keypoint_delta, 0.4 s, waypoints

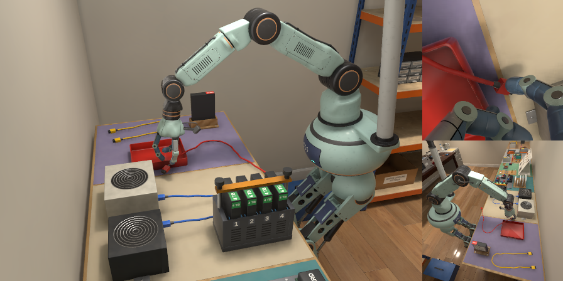R -157 698 1111, -9 99 -13, -56 -16 -82, 36, tips 0 28 103, 22 12 147, -21 12 147. Base. Camera 757, -1 49 87, 100 2 0

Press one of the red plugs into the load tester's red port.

R501524502496500492502500499t500500500i500500500m500501500 B500500500
